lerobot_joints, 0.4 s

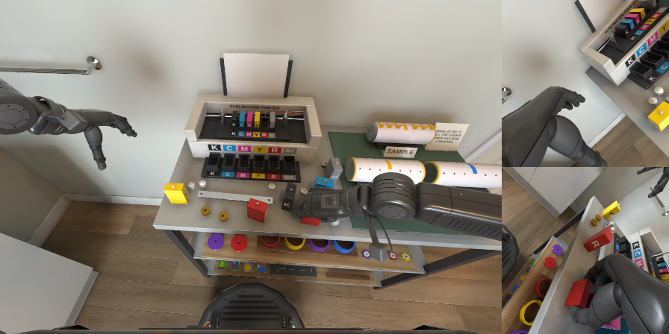R joints 70 71 -95 133 65 -38 -16, 319 -170 38, 21 -4 -98, 19 98 0, 31, tips 15 16 124, 15 78 126, 6 44 74, -10 40 66, -21 39 60. L joints 42 74 -27 118 72 -74 21, 437 341 193, 0 0 -100, -97 25 0, 96, tips 15 12 123, 21 -106 124, 4 -106 125, -13 -107 122, -28 -104 102. Torso joints 318. Base. Head 0 50. Camera 79 1 564, 62 0 -78, 0 -100 0
{"right_j1.pos": 69.8, "right_j2.pos": 70.5, "right_j3.pos": -95.3, "right_j4.pos": 132.9, "right_j5.pos": 64.5, "right_j6.pos": -38.1, "right_j7.pos": -16.3, "right_grip.pos": 32, "right_thumb_x.pos": 14.9, "right_thumb_y.pos": 15.5, "right_thumb_z.pos": 124.3, "right_index_x.pos": 15.1, "right_index_y.pos": 78.3, "right_index_z.pos": 125.5, "right_middle_x.pos": 6.0, "right_middle_y.pos": 43.8, "right_middle_z.pos": 74.0, "right_ring_x.pos": -9.5, "right_ring_y.pos": 39.7, "right_ring_z.pos": 65.8, "right_little_x.pos": -21.3, "right_little_y.pos": 39.0, "right_little_z.pos": 59.6, "left_j1.pos": 41.6, "left_j2.pos": 73.7, "left_j3.pos": -26.8, "left_j4.pos": 117.8, "left_j5.pos": 72.0, "left_j6.pos": -73.8, "left_j7.pos": 21.4, "left_grip.pos": 100, "left_thumb_x.pos": 15.1, "left_thumb_y.pos": 12.0, "left_thumb_z.pos": 123.1, "left_index_x.pos": 21.1, "left_index_y.pos": -105.7, "left_index_z.pos": 124.2, "left_middle_x.pos": 4.0, "left_middle_y.pos": -106.2, "left_middle_z.pos": 125.3, "left_ring_x.pos": -12.5, "left_ring_y.pos": -106.9, "left_ring_z.pos": 121.5, "left_little_x.pos": -28.1, "left_little_y.pos": -104.4, "left_little_z.pos": 102.2, "t1.pos": 318.4, "forward.pos": 0.0, "left.pos": 0.0, "turn_left.pos": 0.0, "pan.pos": 0.0, "tilt.pos": 50.0}

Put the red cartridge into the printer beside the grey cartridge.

{"right_j1.pos": 69.8, "right_j2.pos": 70.5, "right_j3.pos": -95.3, "right_j4.pos": 132.9, "right_j5.pos": 64.5, "right_j6.pos": -38.1, "right_j7.pos": -16.3, "right_grip.pos": 15, "right_thumb_x.pos": 16.4, "right_thumb_y.pos": 33.3, "right_thumb_z.pos": 121.3, "right_index_x.pos": 17.2, "right_index_y.pos": 60.6, "right_index_z.pos": 122.5, "right_middle_x.pos": 6.0, "right_middle_y.pos": 43.8, "right_middle_z.pos": 71.0, "right_ring_x.pos": -9.5, "right_ring_y.pos": 39.7, "right_ring_z.pos": 62.8, "right_little_x.pos": -20.3, "right_little_y.pos": 39.0, "right_little_z.pos": 56.6, "left_j1.pos": 41.6, "left_j2.pos": 73.7, "left_j3.pos": -26.8, "left_j4.pos": 117.8, "left_j5.pos": 72.0, "left_j6.pos": -73.8, "left_j7.pos": 21.4, "left_grip.pos": 100, "left_thumb_x.pos": 15.1, "left_thumb_y.pos": 12.0, "left_thumb_z.pos": 123.1, "left_index_x.pos": 21.1, "left_index_y.pos": -105.7, "left_index_z.pos": 124.2, "left_middle_x.pos": 4.0, "left_middle_y.pos": -106.2, "left_middle_z.pos": 125.3, "left_ring_x.pos": -12.5, "left_ring_y.pos": -106.9, "left_ring_z.pos": 121.5, "left_little_x.pos": -28.1, "left_little_y.pos": -104.4, "left_little_z.pos": 102.2, "t1.pos": 318.4, "forward.pos": -0.1, "left.pos": 0.0, "turn_left.pos": 0.0, "pan.pos": 0.0, "tilt.pos": 50.0}
